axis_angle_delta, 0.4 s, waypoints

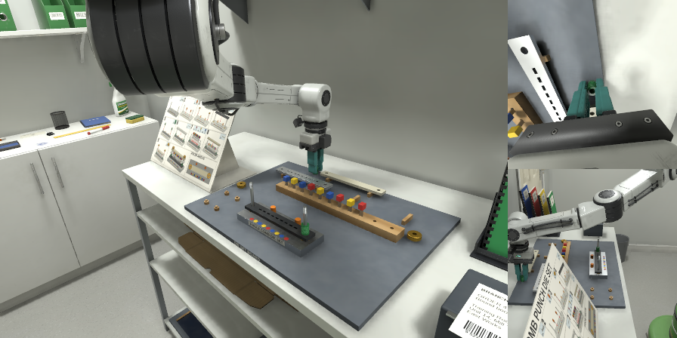R 903 251 32, 0 0 -100, 100 -1 0, 16. Base. Camera 169 -333 443, 58 71 -40, 75 -66 -7

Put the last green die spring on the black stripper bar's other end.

position: -13.6 -2.2 7.8; rotation: 0.61 -0.41 0.68 0.1; gripper: 0.0
